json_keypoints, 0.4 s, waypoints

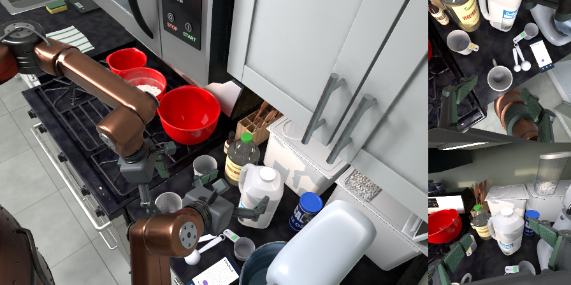R 642 -176 254, 87 15 -46, 24 -96 12, 138. L 501 -20 163, 18 -18 -97, -71 -71 0, 112. Camera 293 -419 930, 45 45 -77, 76 -65 6
{"right": {"points": [537.8, -194.8, 309.5, 623.9, -100.0, 244.2, 661.1, -252.4, 263.2]}, "left": {"points": [479.2, 2.3, 278.6, 454.5, -66.4, 162.7, 548.0, 26.7, 162.7]}}

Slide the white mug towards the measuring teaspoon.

{"right": {"points": [547.0, -210.5, 280.7, 629.9, -115.6, 211.8, 657.1, -271.2, 211.2]}, "left": {"points": [479.2, 2.2, 278.5, 454.4, -66.5, 162.7, 548.0, 26.6, 162.6]}}
